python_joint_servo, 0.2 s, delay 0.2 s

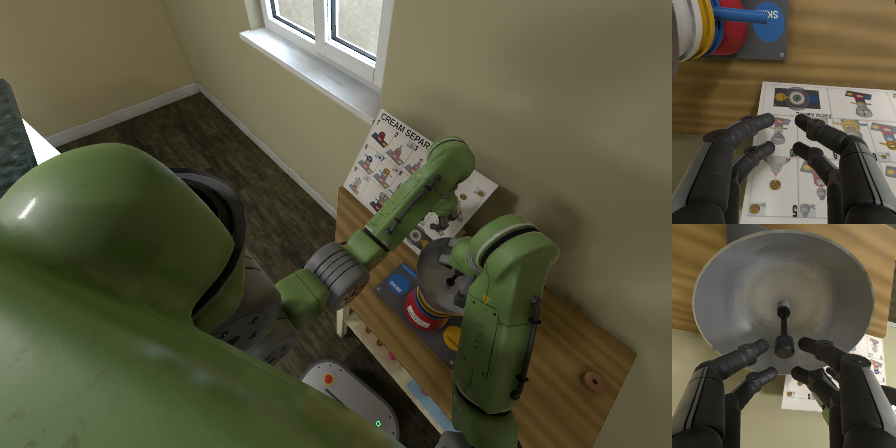R joints -31 -27 74 87 113 142 53, 461 -23 1063, 43 5 -90, -11 99 0, 32, tips 18 -24 146, 18 24 146, -18 16 144, -18 -16 144. L joints -11 2 60 56 46 -129 -44, 591 95 989, 24 -5 -97, 20 98 0, 22, tips 19 19 146, 18 -18 146, -18 -18 146, -18 18 146. Torso joints 756. Base. Camera 90 43 1591, 44 34 -83, 61 -79 0
right.servo_j([-0.543, -0.472, 1.289, 1.522, 1.974, 2.480, 0.927])
right.gripper.move(0.032)
right.move_thumb(0.018, -0.024, 0.146)
right.move_index(0.018, 0.024, 0.146)
right.move_middle(-0.018, 0.016, 0.144)
right.move_ring(-0.018, -0.016, 0.144)
left.servo_j([-0.200, 0.027, 1.047, 0.974, 0.811, -2.255, -0.760])
left.gripper.move(0.022)
left.move_thumb(0.019, 0.019, 0.146)
left.move_index(0.018, -0.018, 0.146)
left.move_middle(-0.018, -0.018, 0.146)
left.move_ring(-0.018, 0.018, 0.146)
torso.move(0.756)
base.move(0.000, 0.000, 0.000)

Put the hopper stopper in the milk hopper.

right.servo_j([-0.544, -0.474, 1.308, 1.513, 1.962, 2.494, 0.915])
right.gripper.move(0.036)
right.move_thumb(0.018, -0.026, 0.146)
right.move_index(0.018, 0.026, 0.146)
right.move_middle(-0.018, 0.024, 0.146)
right.move_ring(-0.018, -0.025, 0.147)
left.servo_j([-0.200, 0.026, 1.046, 0.975, 0.811, -2.254, -0.760])
left.gripper.move(0.021)
